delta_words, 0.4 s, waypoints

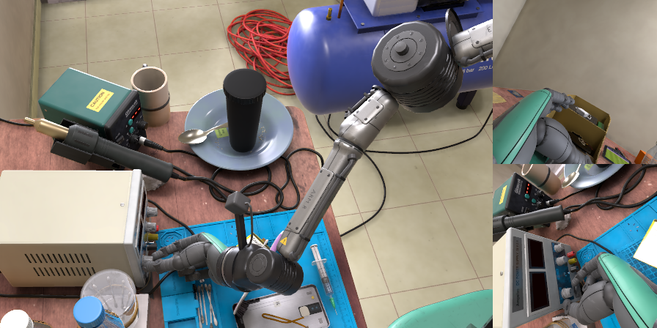R -119 793 394, -95 29 -10, 11 63 77, 13, tips 15 27 124, 15 67 125, 6 43 74, -10 40 66, -21 39 60. L 314 646 -22, -94 19 30, 35 41 84, 96, tips 15 12 123, 21 -106 124, 4 -106 125, -13 -107 122, -28 -104 102. Camera 855, 2 80 59, 100 -3 0

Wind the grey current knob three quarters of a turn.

R left 2 down 1 tipaway 7 tipright 1 close 8t500505500i501495500m500500500r499500499l500500500 L right 0 tipaway 0
